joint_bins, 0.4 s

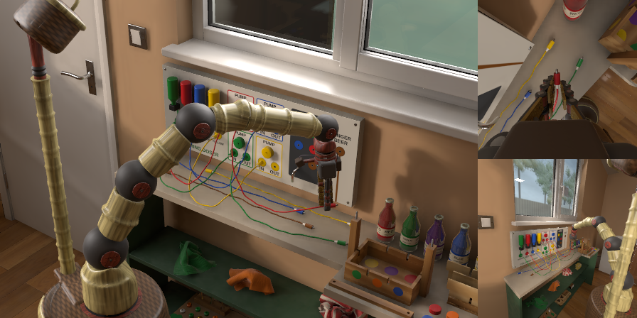R joints 11 27 13 69 0 66 18, 734 -129 115, 10 -1 -100, -48 -88 -4, 13. Torso joints 13. Base. Camera -512 -1530 1346, 47 73 -50, 84 -54 0

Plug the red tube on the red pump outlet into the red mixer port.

123 103 129 145 131 118 77 21 128 128 128 128
